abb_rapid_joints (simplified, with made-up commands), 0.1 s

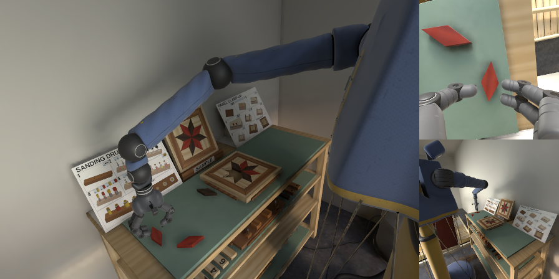R joints 83 -12 -110 67 -70 1 110, 719 311 63, 0 0 -100, 50 87 0, 43, tips 0 -34 159, 15 32 160, -15 32 161. Torso joints 884. Camera 132 752 773, 49 -74 -46, -86 -51 -10
MoveAbsJ [83.5,-12.5,-109.8,66.9,-70.4,0.8,110.4], v10, fine, tool0;
g_MoveTo 43.4;
Set_thumb [0.0,-33.6,158.8];
Set_index [15.2,32.0,160.4];
Set_middle [-15.2,32.4,160.5];
Set_torso [883.6];

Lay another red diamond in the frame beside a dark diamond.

MoveAbsJ [83.2,-12.6,-110.0,66.5,-70.2,0.7,110.2], v20, fine, tool0;
Set_thumb [0.0,-33.9,158.8];
Set_index [15.2,32.1,160.3];
Set_middle [-15.2,32.5,160.4];
